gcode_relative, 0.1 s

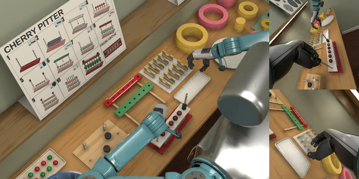R 397 -354 142, 7 1 -100, 97 23 7, 29, tips 15 25 124, 24 69 126, 6 69 126. L 324 16 212, 4 -7 -100, -52 85 -8, 11, tips 16 -33 125, 24 -58 126, 6 -59 125. Base. Camera -44 588 1383, 38 -44 -82, -76 -65 0

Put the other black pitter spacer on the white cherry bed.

T1 G91 G1 X0.0 Y0.0 Z0.0 A0.0 B0.0 C0.0 S29.6
T2 G91 G1 X0.0 Y0.0 Z-3.0 A0.0 B0.0 C0.0 S0.0
